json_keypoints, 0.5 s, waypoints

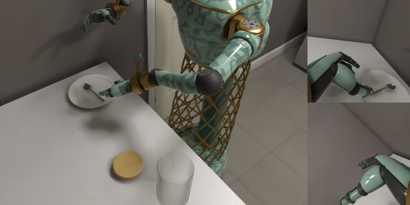R 399 -162 328, 43 90 11, 90 -43 -5, 81, tips 13 -10 103, 18 89 104, 3 90 105. L 437 -78 129, 8 -83 -56, -99 -14 6, 38, tips 13 -4 105, 13 -74 105, 6 -37 62. Camera 734 596 825, -40 -55 -73, -81 59 0
{"right": {"points": [347.5, -269.8, 315.6, 353.8, -140.8, 330.9, 444.6, -183.9, 325.9], "thumb": [12.6, -10.3, 103.3], "index": [17.8, 89.0, 104.3], "middle": [3.4, 89.6, 105.3]}, "left": {"points": [428.0, 21.0, 195.6, 408.3, -82.1, 130.5, 466.2, -74.2, 126.7], "thumb": [12.7, -4.3, 104.7], "index": [12.7, -74.1, 105.2], "middle": [5.6, -36.7, 62.0]}}

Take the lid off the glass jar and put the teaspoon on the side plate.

{"done": true}
